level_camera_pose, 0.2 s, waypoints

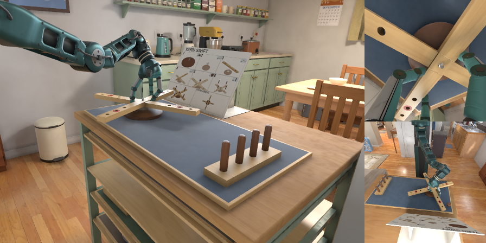R -120 263 991, 3 100 -2, -91 3 42, 95, tips 0 -7 150, 69 40 151, -69 40 151. Base. Camera 332, 1 34 94, 100 -4 0
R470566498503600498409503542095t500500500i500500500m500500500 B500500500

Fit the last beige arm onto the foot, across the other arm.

R470566498503600498410503542122t500491498i516509493m484509493
